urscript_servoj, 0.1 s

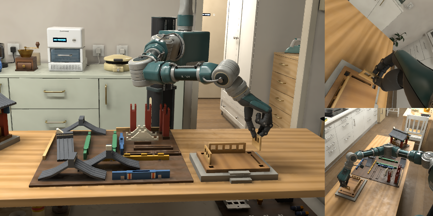R joints 73 56 -66 73 98 -61 -40, 653 -297 121, 10 -2 -100, 67 74 5, 1, tips 15 39 124, 24 55 125, 7 56 125, -10 43 56, -22 42 51. Torso joints 638. Base. Camera 1224 -1281 480, -69 68 -25, 69 72 3
servoj([1.2702, 0.9770, -1.1581, 1.2721, 1.7090, -1.0581, -0.6905])
rq_move(252)
set_thumb([0.015, 0.039, 0.124])
set_index([0.024, 0.055, 0.125])
set_middle([0.007, 0.056, 0.125])
set_ring([-0.010, 0.043, 0.056])
set_little([-0.022, 0.042, 0.051])
set_torso([0.638])
set_base([0.000, 0.000, 0.0000])

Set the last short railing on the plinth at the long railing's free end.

servoj([1.2449, 0.9547, -1.1606, 1.2267, 1.7523, -1.0569, -0.8071])
rq_move(255)
set_thumb([0.017, 0.052, 0.120])
set_index([0.022, 0.049, 0.123])
set_middle([0.006, 0.049, 0.122])
set_ring([-0.010, 0.042, 0.056])
set_little([-0.021, 0.042, 0.051])
